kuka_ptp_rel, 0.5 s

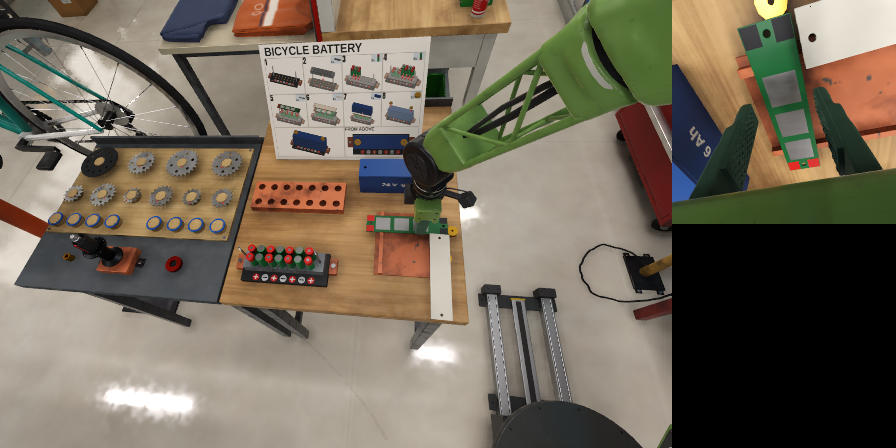R joints 9 37 113 0 29 -49, 773 -115 46, 1 0 -100, -64 77 -1, 55. Torso joints 560. Camera 595 225 727, 41 -25 -88, -69 -71 -12

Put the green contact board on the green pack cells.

PTP_REL {A1 -0.05, A2 2.01, A3 0.28, A4 -0.46, A5 -1.53, A6 0.49}
